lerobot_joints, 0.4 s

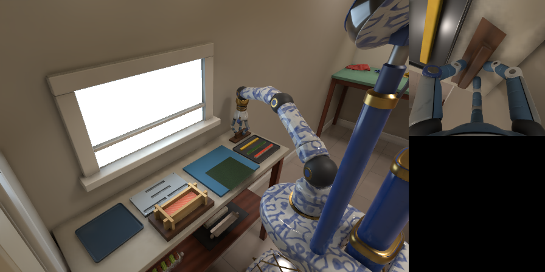R joints 27 62 18 48 -17 72 -19, 655 -212 44, 1 0 -100, 99 10 1, 34, tips 0 -30 146, 19 11 146, -19 11 146. Torso joints 533. Base. Camera -190 722 798, 67 -52 -54, -62 -78 -1
{"j1.pos": 26.8, "j2.pos": 62.0, "j3.pos": 18.1, "j4.pos": 47.8, "j5.pos": -16.7, "j6.pos": 71.8, "j7.pos": -18.8, "grip.pos": 24, "thumb_x.pos": 0.0, "thumb_y.pos": -30.4, "thumb_z.pos": 146.2, "index_x.pos": 18.9, "index_y.pos": 11.2, "index_z.pos": 146.5, "middle_x.pos": -19.1, "middle_y.pos": 11.4, "middle_z.pos": 146.4, "t1.pos": 533.4, "forward.pos": 0.0, "left.pos": 0.0, "turn_left.pos": 0.0}

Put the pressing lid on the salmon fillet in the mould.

{"j1.pos": 26.8, "j2.pos": 62.0, "j3.pos": 18.1, "j4.pos": 47.8, "j5.pos": -16.7, "j6.pos": 71.8, "j7.pos": -18.8, "grip.pos": 18, "thumb_x.pos": 0.0, "thumb_y.pos": -31.4, "thumb_z.pos": 146.2, "index_x.pos": 12.7, "index_y.pos": 7.5, "index_z.pos": 146.5, "middle_x.pos": -13.0, "middle_y.pos": 7.2, "middle_z.pos": 146.4, "t1.pos": 533.4, "forward.pos": 0.0, "left.pos": 0.0, "turn_left.pos": 0.0}
